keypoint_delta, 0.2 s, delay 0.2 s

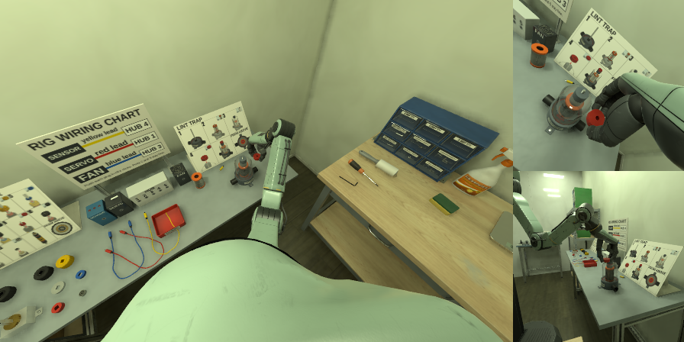R 3 668 602, -1 100 0, -67 0 74, 30, tips 20 30 148, 30 79 150, 8 78 149, -13 52 67. Camera 867, 0 80 60, 100 0 0

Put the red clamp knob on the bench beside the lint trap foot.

R532525498475499502527500497t502520495i498488496m500492497r500500500
